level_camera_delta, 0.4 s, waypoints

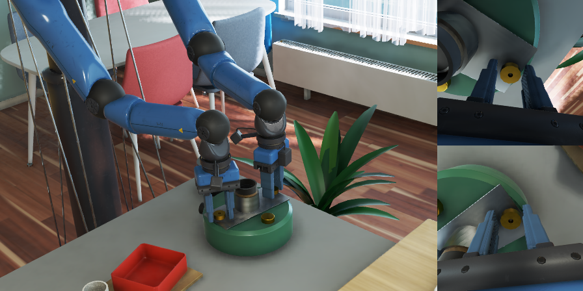R -53 823 1291, 0 100 0, -98 0 -20, 37. L 78 823 1389, 0 100 0, 53 0 85, 37. Base. Camera 912, -3 45 89, 100 7 0

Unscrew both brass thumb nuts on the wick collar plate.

R500500500500607500500 L500500500500607500500 B500500500
